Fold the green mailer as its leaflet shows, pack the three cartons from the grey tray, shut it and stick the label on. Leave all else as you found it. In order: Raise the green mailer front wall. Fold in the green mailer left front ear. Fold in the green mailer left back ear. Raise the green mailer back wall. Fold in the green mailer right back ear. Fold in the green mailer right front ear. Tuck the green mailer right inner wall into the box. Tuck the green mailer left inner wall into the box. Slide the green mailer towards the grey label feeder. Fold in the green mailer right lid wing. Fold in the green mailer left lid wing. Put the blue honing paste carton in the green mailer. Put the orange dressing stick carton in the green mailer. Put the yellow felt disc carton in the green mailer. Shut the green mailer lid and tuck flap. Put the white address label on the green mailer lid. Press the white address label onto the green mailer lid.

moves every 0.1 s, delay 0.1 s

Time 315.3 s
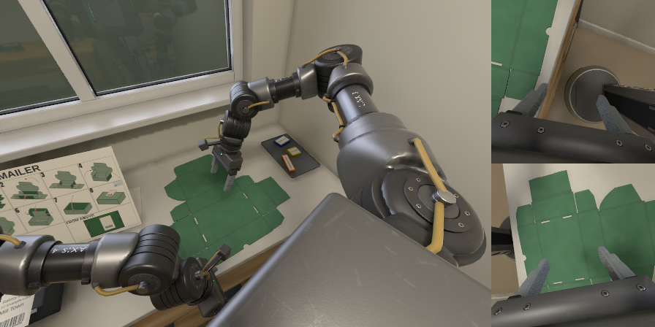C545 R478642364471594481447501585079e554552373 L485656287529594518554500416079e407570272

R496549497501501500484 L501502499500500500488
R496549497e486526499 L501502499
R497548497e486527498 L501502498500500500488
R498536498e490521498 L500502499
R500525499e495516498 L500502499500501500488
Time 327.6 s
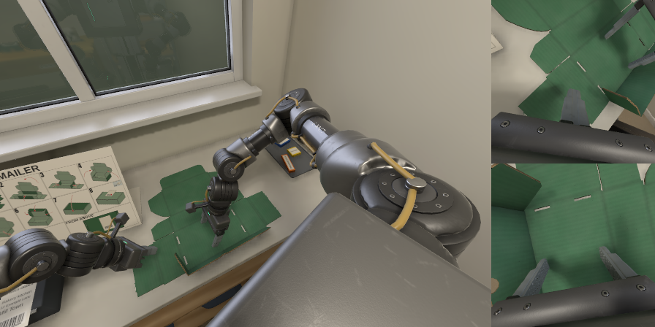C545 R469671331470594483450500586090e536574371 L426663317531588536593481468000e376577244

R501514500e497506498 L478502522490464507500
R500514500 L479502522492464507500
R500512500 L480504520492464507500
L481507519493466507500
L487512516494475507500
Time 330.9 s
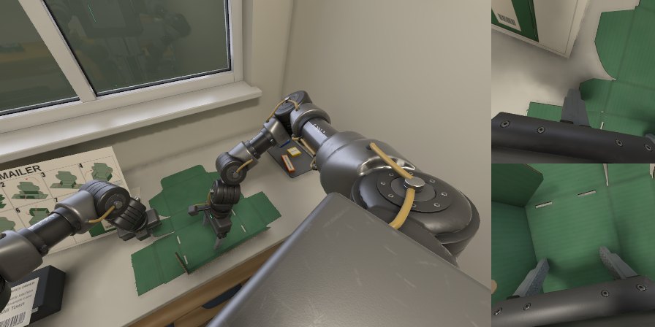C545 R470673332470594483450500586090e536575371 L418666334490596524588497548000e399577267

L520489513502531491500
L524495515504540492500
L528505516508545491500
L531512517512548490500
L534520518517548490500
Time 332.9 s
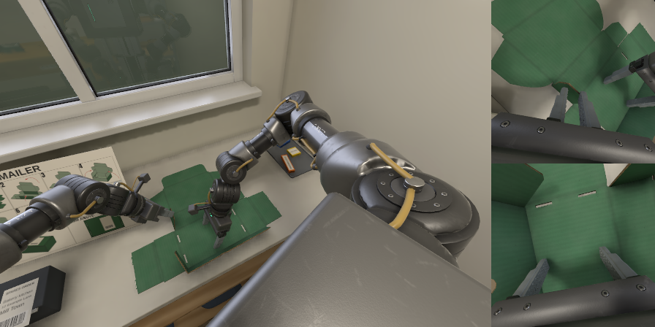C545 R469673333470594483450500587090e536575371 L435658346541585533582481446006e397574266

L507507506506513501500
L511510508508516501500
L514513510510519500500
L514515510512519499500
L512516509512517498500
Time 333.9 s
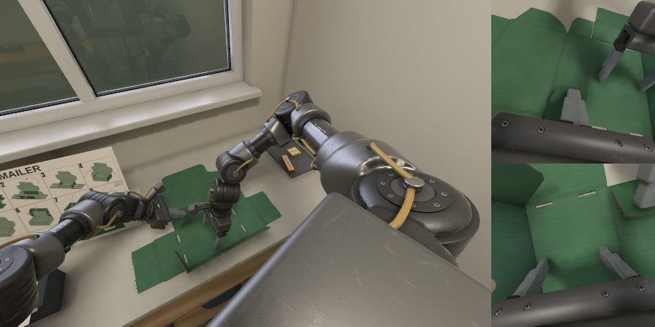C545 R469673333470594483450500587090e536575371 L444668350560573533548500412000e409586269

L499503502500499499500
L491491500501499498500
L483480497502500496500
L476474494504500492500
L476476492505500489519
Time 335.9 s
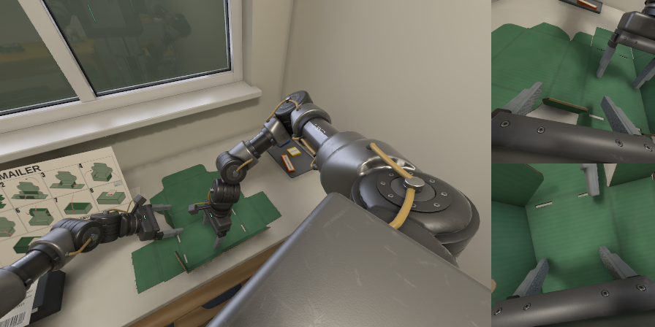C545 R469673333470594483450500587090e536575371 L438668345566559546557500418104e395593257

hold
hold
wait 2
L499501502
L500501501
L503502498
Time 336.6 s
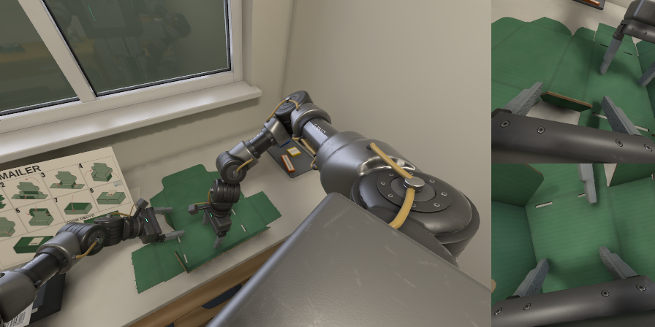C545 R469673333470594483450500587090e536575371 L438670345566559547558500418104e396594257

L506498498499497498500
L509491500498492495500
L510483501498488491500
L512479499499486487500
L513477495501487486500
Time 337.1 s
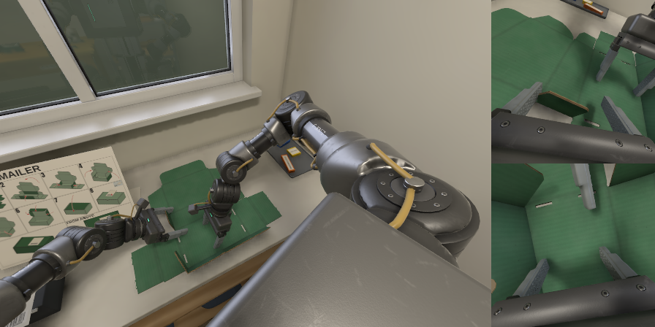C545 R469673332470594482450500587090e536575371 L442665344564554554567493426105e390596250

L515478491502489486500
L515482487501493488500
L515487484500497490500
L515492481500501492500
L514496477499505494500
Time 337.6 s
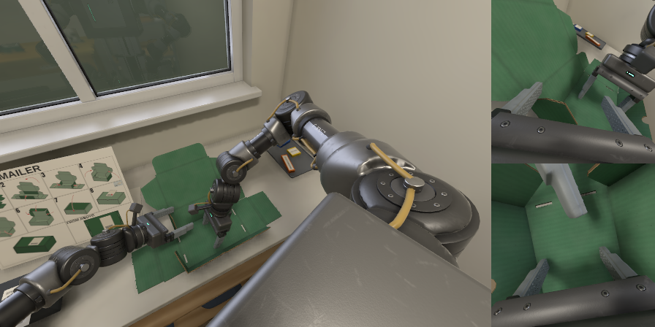C545 R469673333470594483450500587090e536575371 L448654339565540565575481436105e384602238

L513500475499510495503
L511503474500513496500
L510506476500514497500
L508508477501514498500
L506510480503514500500
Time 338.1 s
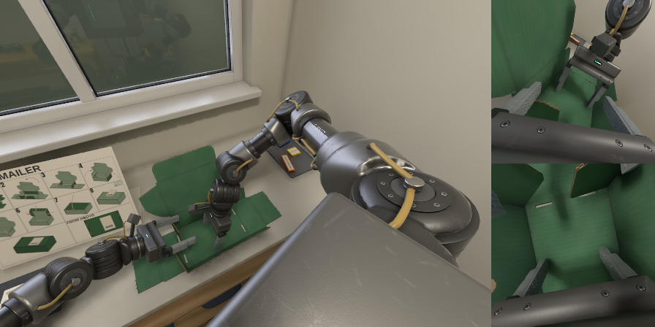C545 R469673333470594483450500587090e536575371 L454653327578535552560479423108e381601236

L503513484505512503500
L502513490506509504500
L501510497504505503500
L500508502501502502484
L499508505
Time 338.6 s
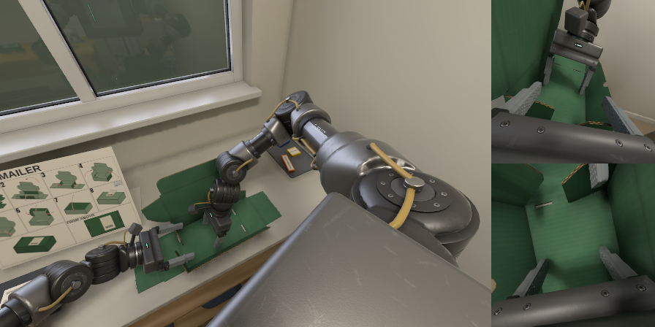C545 R469673333470594483450500587090e536575372 L455657322583534544549492413107e381600237

L498508508500500500470
L499509508502501501500
L500510507505501502487
L499512507507500503500
L501512505507500501495
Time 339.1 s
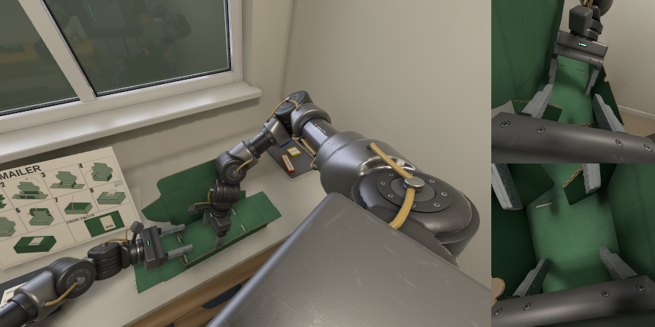C545 R469673333470594483450500587090e536575372 L454658325582533546549499413067e383601239

L501513504507500499500
L502513503506500496500
L503514502505500494500
L503515501503500494500
L502515499
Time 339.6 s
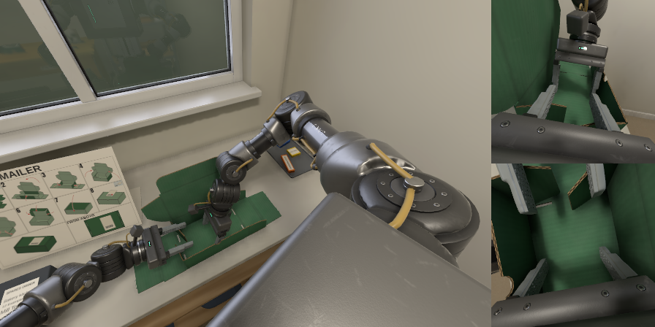C545 R469673333470594483450500587090e536575372 L455657327584522549549507413061e386606239

L501516498
hold
hold
hold
R500508500500501499500
R500501500 L501517498
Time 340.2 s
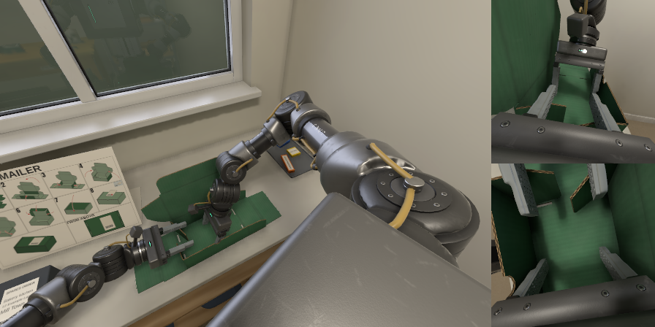C545 R469673333470594483450500587090e535575372 L455657328585520549549507413060e387606239

R503491501
R508481505
R519474512499501502500
R528474518498500503500 L500517497
R536479523497500504500
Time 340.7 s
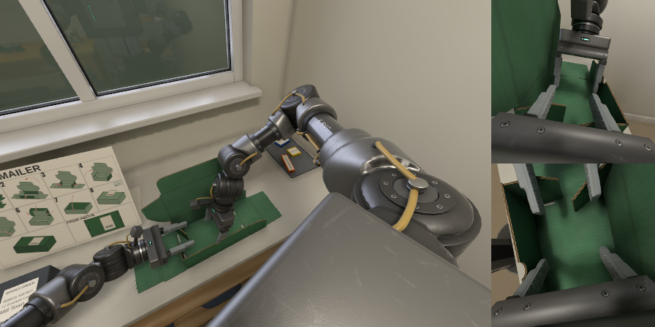C545 R475665335469593483451500587090e548568373 L456657327585520549548507413060e387606238

R539485525497500504500e558484495
R541488526497500504500e560484491
R541488527497500504500
R537490530497500504500
R531492534498500504503
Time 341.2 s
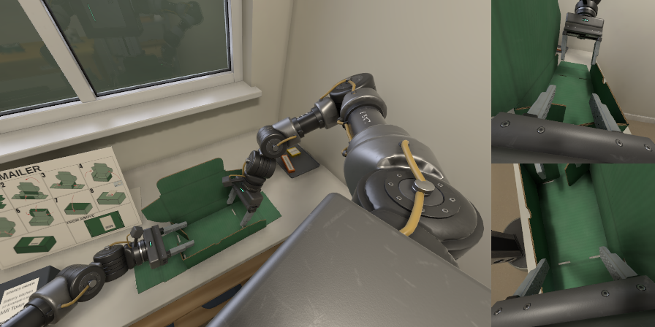C545 R496657348462590478451500587090e578562368 L455658327585520549548507413060e387606238

R518499538
R505509538499500501500
R497525524
R497535506499500500484
R500529492498500503500
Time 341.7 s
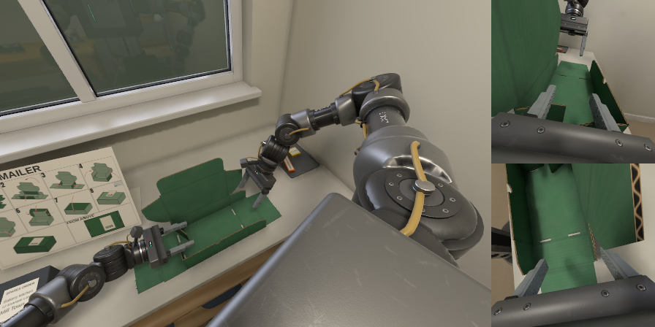C545 R502661363459588476451500587093e579564367 L456658327585520549548507413060e387606238

R502515486496500507470
R501505482495500509500
R498502478494500510500
R492501475493500511500
R486501473493500512506
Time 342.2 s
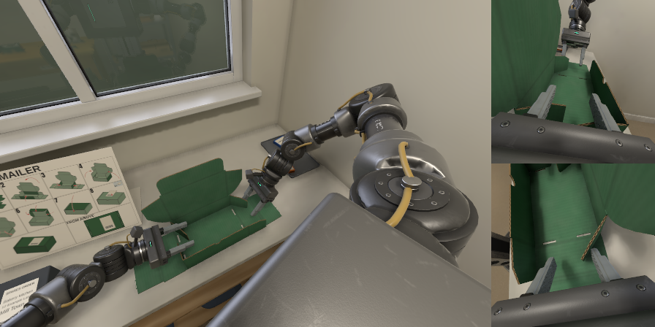C545 R502667354447579470451500587062e584569364 L455658327585520549548507413060e387606238

R480501475493500512500e496510500
R476500480493500511522
R473501486495500508500
R473501491497500505512
R476501497
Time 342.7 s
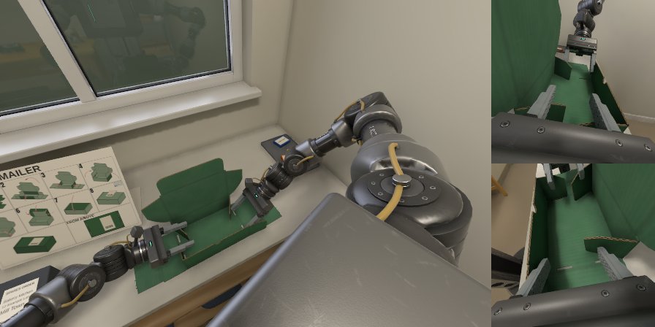C545 R491667343434565462451500587090e579574365 L455658327585520548548507413061e387606238

R479501502
R486501503
R496501502500500500485
R510501501
R521501501500500499469
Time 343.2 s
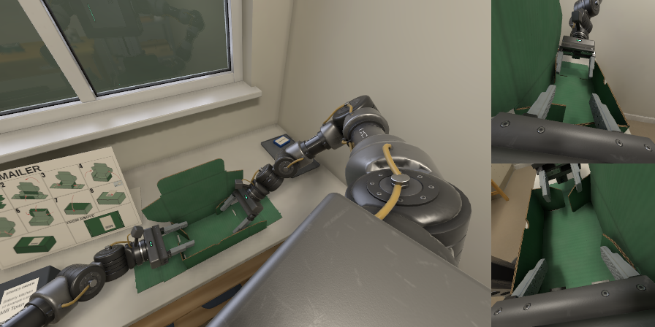C545 R485666342433564462451500587091e577576365 L456658327585520548548507413060e387606238

R528502507502500496500
R530500514504500493482
R534493518506500489500
R536484516507500486480
R530477503508500484500
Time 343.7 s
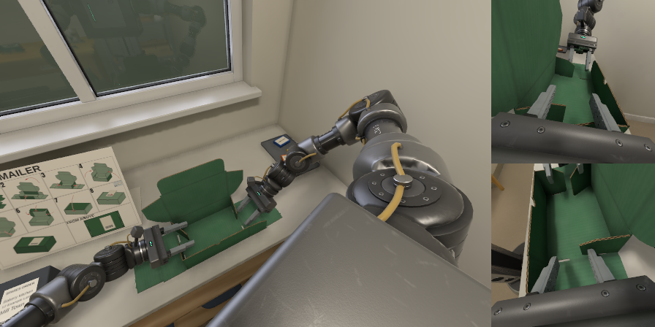C545 R501664347441574467451500587044e588567362 L456658327585520548548507413060e387606238

R522475489508500484476
R520480475507500487500
R522487467505499491483
R522499465
R519512470500500498500
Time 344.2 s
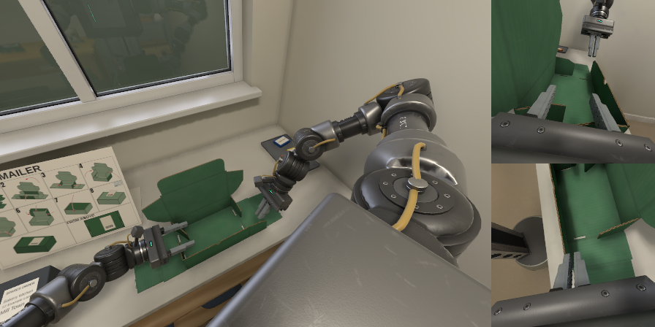C545 R514654337459588477451500587000e597561357 L456658328585520548548507413060e387606239

R510527484e496507502
R500535501499500500500
R489528522498500504500
R482515535496500507500
R477505535494500510500
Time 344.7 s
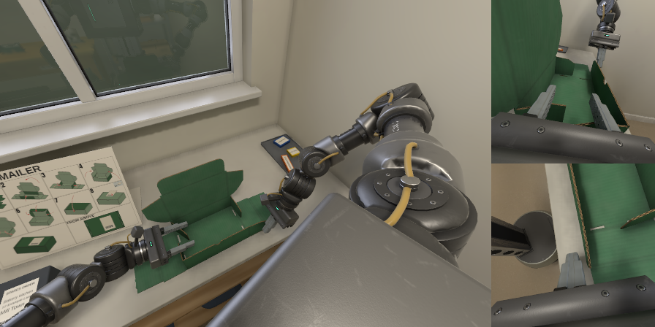C545 R516667336456586475451500587000e593566360 L456658327585520548548507413060e387606238

R474503526494500511500
R470502516494500511500
R466502507494500511500
R466502499493500512500
R470501491494500511500
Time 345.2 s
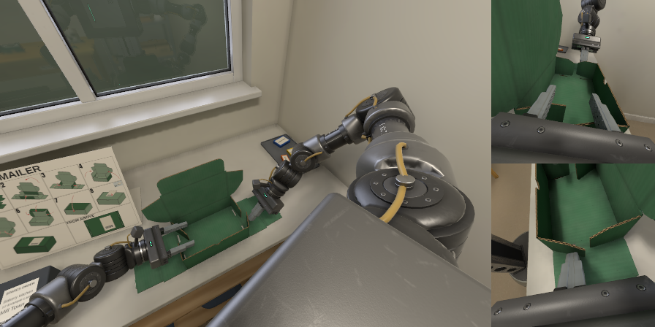C545 R500668344439571465450500587000e584571363 L456658327585520549548507413060e387606238

R476500485496501508500
R480500480497501505500e489508503
R485500479e491505503
R490500480
R496500488
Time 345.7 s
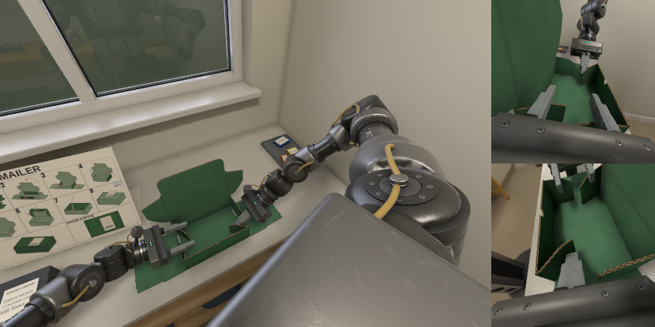C545 R491667336433564462451500587000e580576364 L456658327585520549548507413061e387606238

R499501498
R503502513
R508502524500500499500
R516502528502500496500
R523501524503500494500
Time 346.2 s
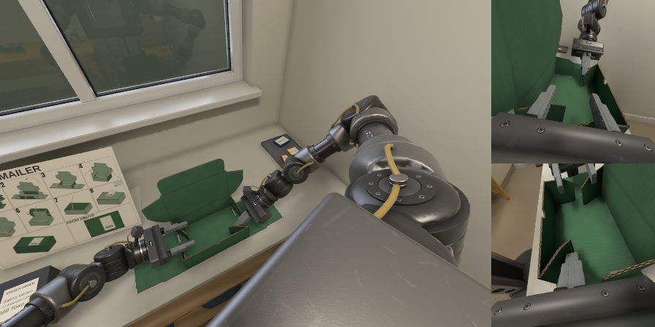C545 R493667339434565463451500587000e582574364 L456658327585520549548507413061e387606238

R532498516503500495500
R537494510502500495500
R537492514507500486500
R531492522512502475500
R526492527512511472500
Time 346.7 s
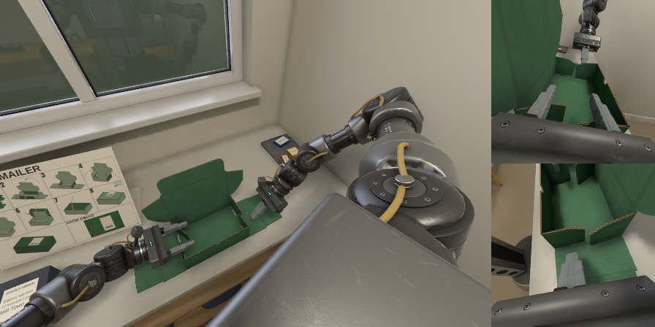C545 R510665347446578470452500588000e591565360 L455658327585520549548507413061e387606238

R523495527508521475500
R520498523503529481500
R517500521501534486500
R513502518500536490500e500495501
R511502515499537493500
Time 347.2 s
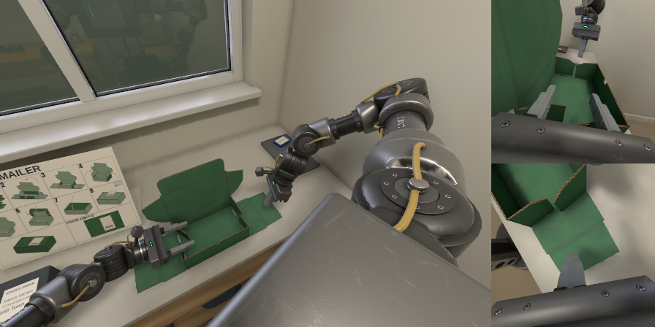C545 R522662359471595495496504600000e593561360 L455658327585520549548507413061e387606238

R510502514498537494500
R511503514498537494500
R511503514498537494500
R511503514499537494500
R511505513499537495500
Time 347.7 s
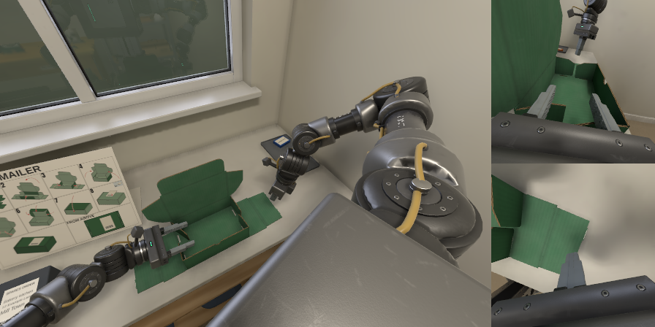C545 R528663365482598508559504581000e592561361 L456658327585520549548507413061e387606238

R510508512499534495500
R507514508499523496500
R503517505499512498500
R500513502
hold
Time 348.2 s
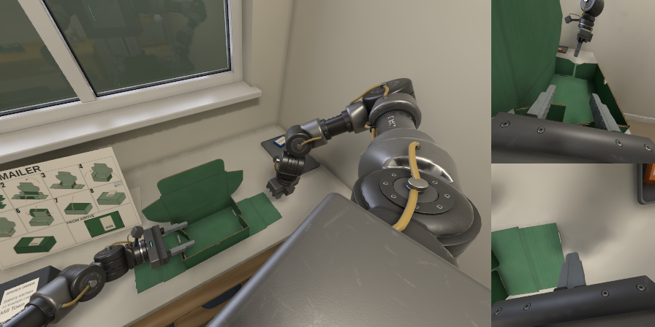C545 R532669369493599512587501549000e587564363 L456658327585520549548507413061e387606238

hold
hold
hold
hold
R498502503e496498502
R497502503
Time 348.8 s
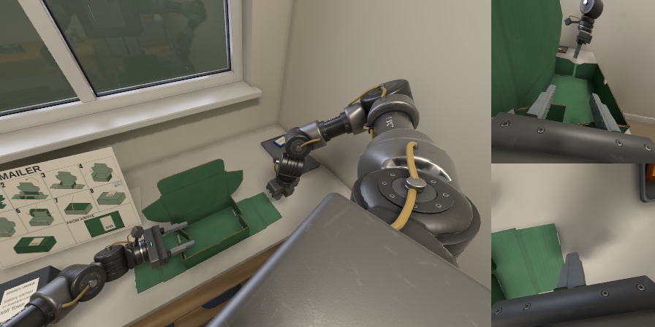C545 R532669369492599512587501549000e587563363 L455658327585520549548507413061e387606238

hold
hold
hold
R500507498500501499500 L499518497
R500513495500502499500
R499515496 L499519497
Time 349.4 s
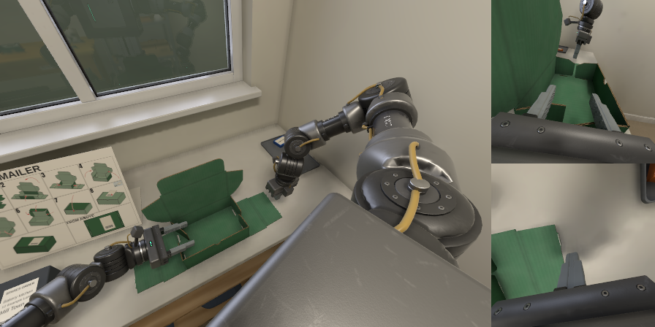C545 R532671369493599512587500548000e585564364 L456658328585520549548507413061e387606239

R497513498
R494508498
R490503497
R492499498
R495496500
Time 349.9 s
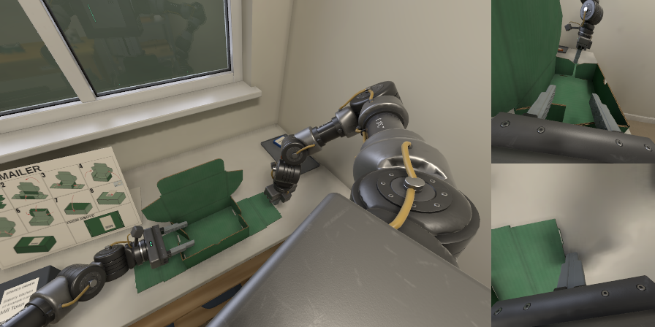C545 R530675367494599513588500548000e582566365 L455658328585520549548507413061e387606239

R496488500
R494480499
R490476497500500501500
R485476494501500501500
R480479492502500502500
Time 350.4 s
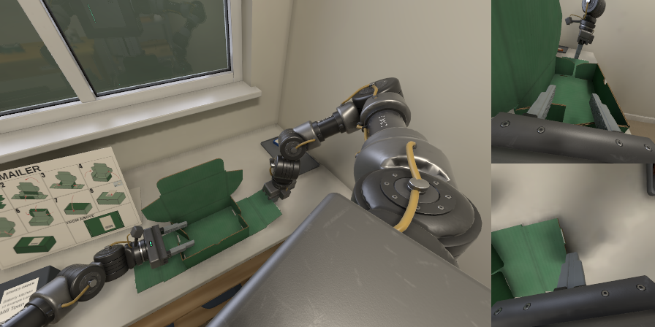C545 R528666366494599514588499547000e582563365 L455658328585520549548507413061e387606239

R477483490503500503526
R476489491504500504500
R477495492505500504540
R480502495507500504530e481502507
R482505497507500504518e483505506
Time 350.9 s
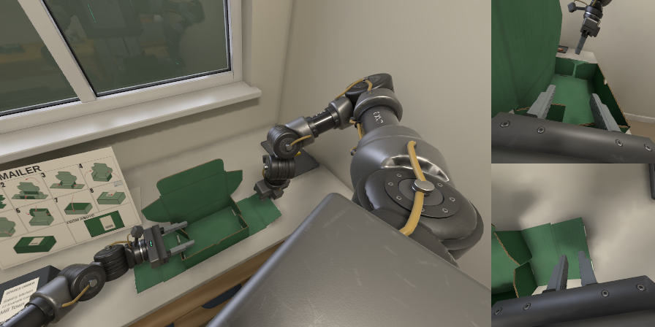C545 R518659361489597522588500547034e575562369 L456658328585520549548507413061e387606239

R487510499506500504500
R493514502504500502500 L499519497
R500517506500500500500
R506518510496500498500
R512519513492500496500
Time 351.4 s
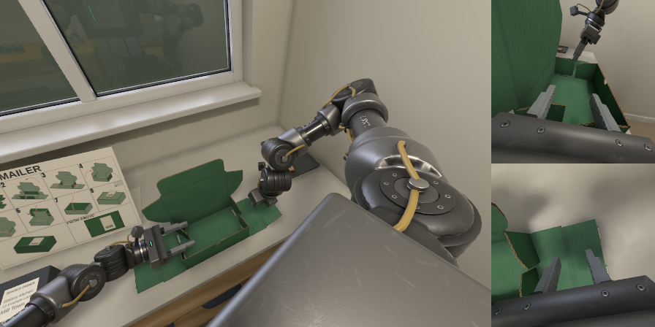C545 R515665361486595528588500547045e573567369 L456658328585520549548507413061e387606239

R514520513490500495500
R510519510492500496500
R504516506495500497500
R499512502497500498500
R497508501
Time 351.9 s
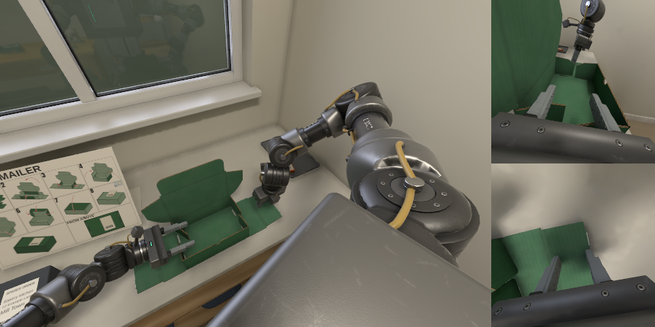C545 R519674365492598516588500547045e573569368 L456658328585520549548507413061e387606239

hold
hold
R500498501500499500476
R504492502499499500460
R514490506499500500460
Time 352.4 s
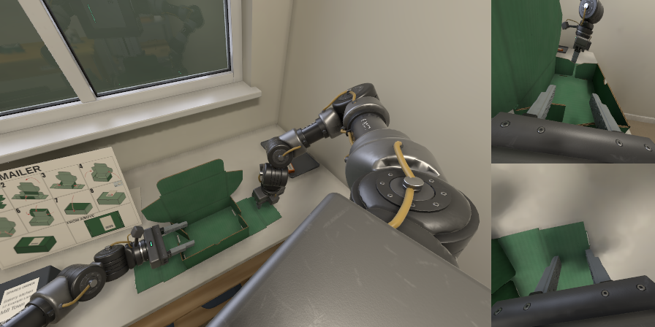C545 R520673365492598515588500548045e575568368 L456658328585520549548507413061e387606239

R524493509498500499460
R526498509498500498500
R522503508498500499500
R514508505
R507511503499500499461
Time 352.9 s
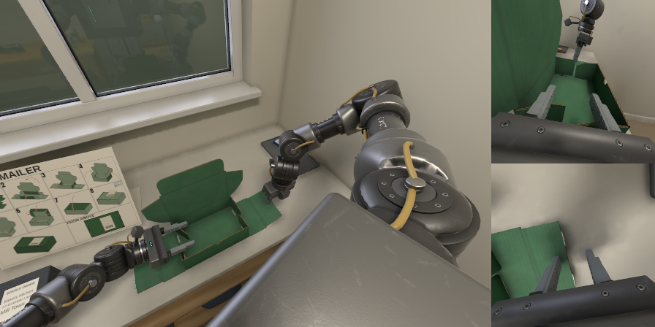C545 R531671368493599513588500548032e585565364 L456658328585520549548507413061e387606239

R501512501
R496510501
R494506499e492500504
R493503498
R491502498
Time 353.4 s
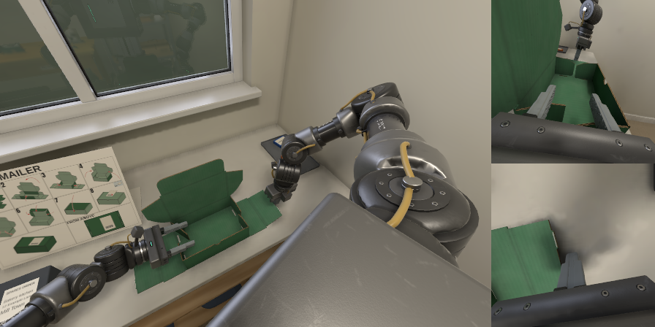C545 R531675367494599512588500548000e582566365 L456658328585520549548507413061e387606239

R491502498
R494502499
hold
hold
R496498500
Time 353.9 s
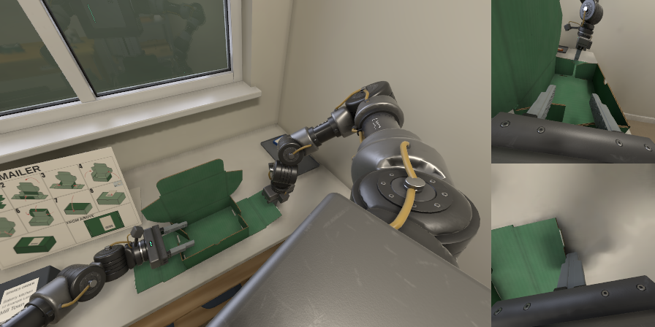C545 R529675367494599512588499548000e580567366 L455658328585520549548507413061e387606239

R496494500
R495487499
R494482498
R490480497500500501500
R487480496502500501500
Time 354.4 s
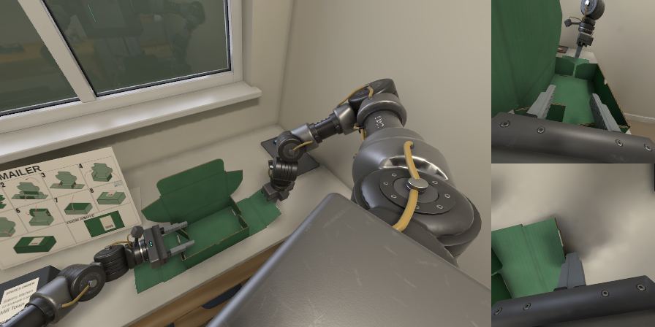C545 R527668365494599512588500548000e581564366 L456658328585520549548507413061e387606239

R484482494503500502500
R481484492503500502526
R480489493504500503500
R481494494506500503540
R482499496507500504540
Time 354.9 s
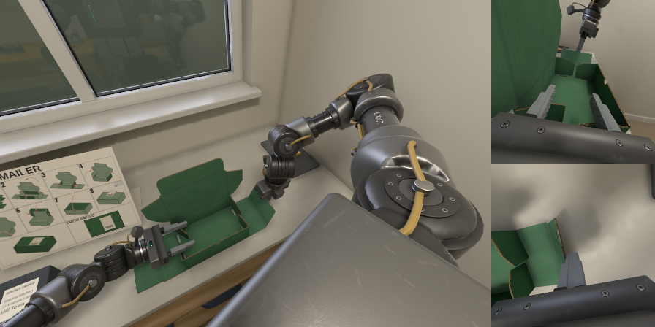C545 R519660362490598519588500548006e576563368 L456658328585520549548507413061e387606239

R483504497507500504531
R487510499506500504500
R491514502504500503500
R499517507500500500500
R506519511496500497500
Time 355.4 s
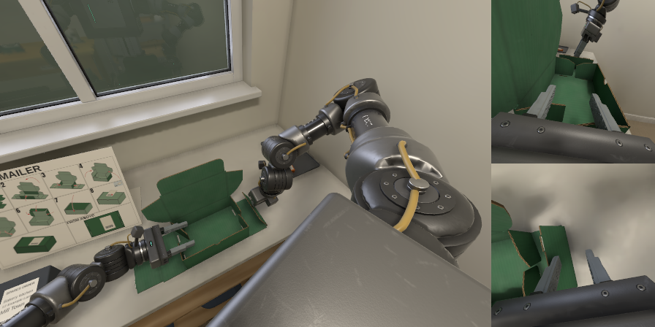C545 R513663360484594529588500548044e572567369 L456658328585520549548507413061e387606239

R513521513492500496500e508499497
R515521513490500495500
R510520510492500495500
R503517506495500497500
R499512503497500498500
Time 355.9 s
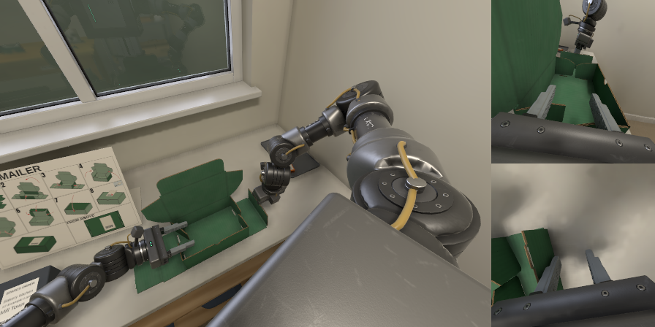C545 R519672365491598517588500548044e573568368 L455658328585520549548507413061e387606238

R497507501
R497504500
hold
hold
hold
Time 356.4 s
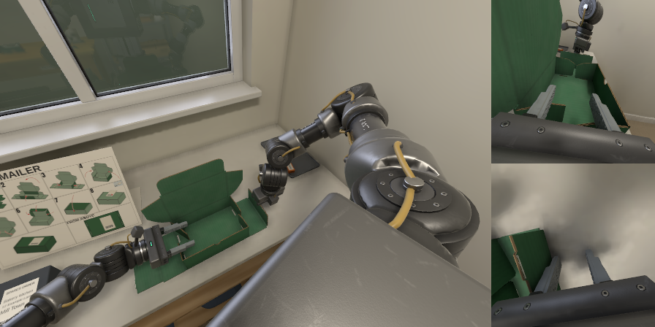C545 R519675365492599515588500548044e572569369 L455658328585520549548507413061e387606239

R495502499
R491501498
R492499498501500500500
R494497499501500501500
hold
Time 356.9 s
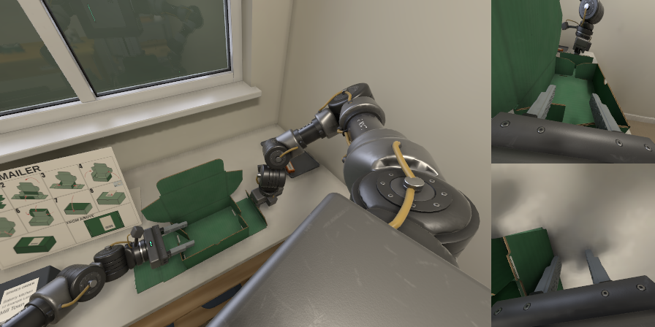C545 R517674364492598517588499548043e571569369 L455658327585520549548507413061e387606238

R495499500
hold
hold
hold
R494490499505500504500
R491480498509500508500
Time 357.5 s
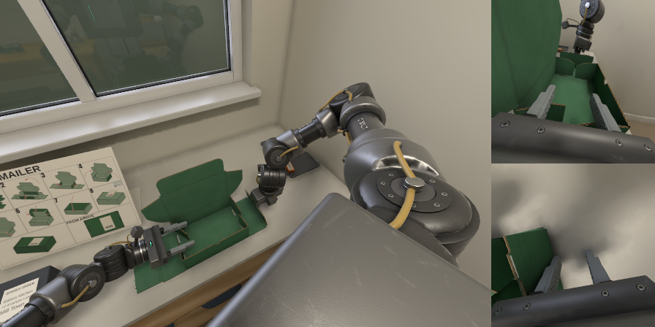C545 R517672364491598519588499548043e572568369 L455658327585520549548507413062e387606238

R486477496509498514500
R483481495505495519500
R479484494500492522500
R477487495496490524500
R476491496495489523500
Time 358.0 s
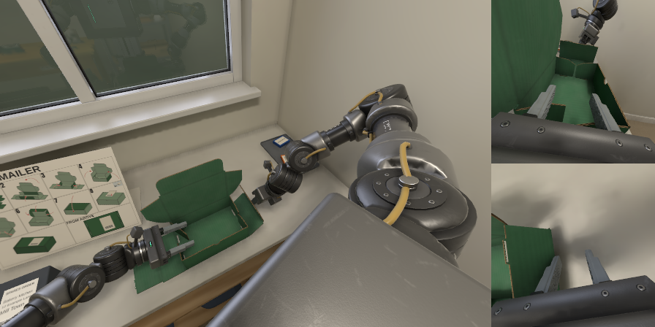C545 R511662362460588524581522555043e591566360 L455658328585520549549507413061e386606239

R476495498495489521500
R478496499495489520500
R480496500494489520500
R483493499494490517500
R483492497494491514500
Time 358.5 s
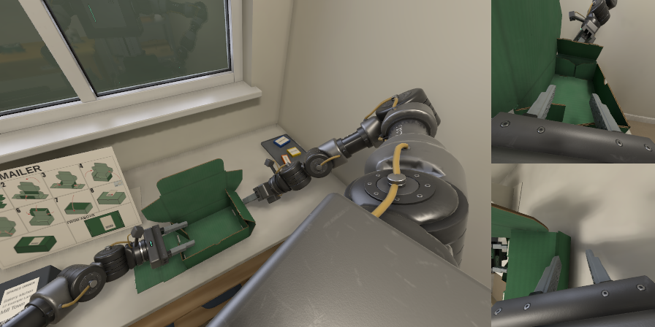C545 R501658360427568504554553565044e597567357 L455658328585520549549507413061e387606238

R482492494495494510500
R481494493496497506500
R481497492
R482499491
R487502485502502496500e489503506
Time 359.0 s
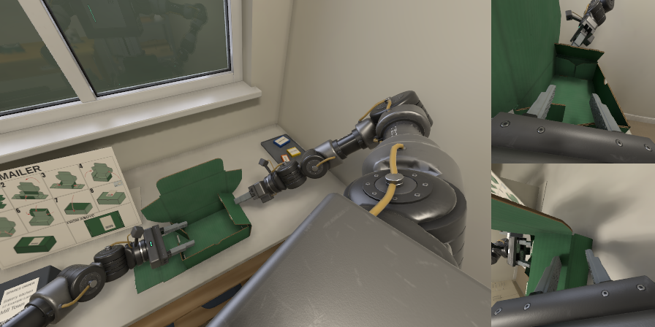C545 R493655356422563498547560565044e593569358 L455658328585520549549507413061e387606238

R491504481504505492500
R494506486506508487500
R495508494508511483500
R495510499511513479500
R495512501511513478500
